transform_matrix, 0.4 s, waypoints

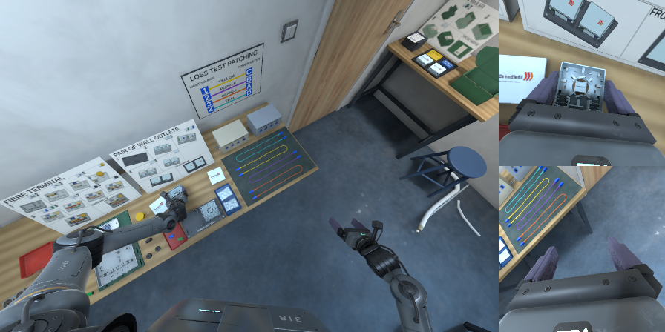R 291 -393 220, 63 12 -77, 3 -99 -14, 94. L 389 433 25, 53 46 -71, 65 -76 0, 85. Base. Camera 216 4 994, 36 3 -93, 8 -100 0
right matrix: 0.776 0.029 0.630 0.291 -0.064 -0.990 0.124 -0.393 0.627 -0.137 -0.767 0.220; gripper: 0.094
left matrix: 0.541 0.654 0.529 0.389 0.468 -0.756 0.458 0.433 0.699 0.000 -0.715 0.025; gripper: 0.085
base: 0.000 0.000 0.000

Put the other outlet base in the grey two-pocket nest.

left matrix: 0.556 0.629 0.543 0.352 0.451 -0.777 0.439 0.403 0.698 0.001 -0.716 0.060; gripper: 0.077
